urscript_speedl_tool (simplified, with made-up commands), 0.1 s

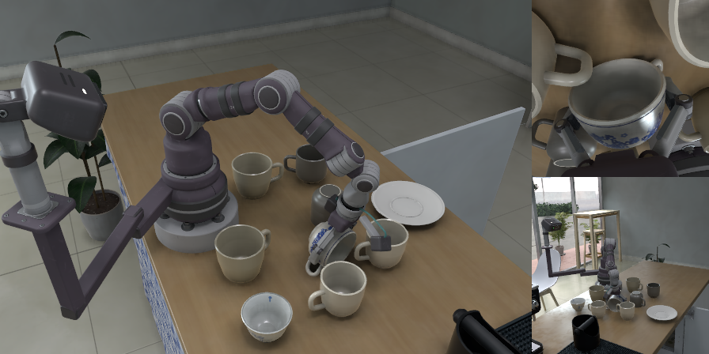R 112 620 644, -21 96 18, -69 -2 -73, 81. Camera 654, 0 58 81, 100 1 0

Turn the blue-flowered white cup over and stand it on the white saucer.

speedl(in_tool([-0.002, 0.000, 0.005, 0.03, -0.38, -0.02]), a=5)
rq_move(37)
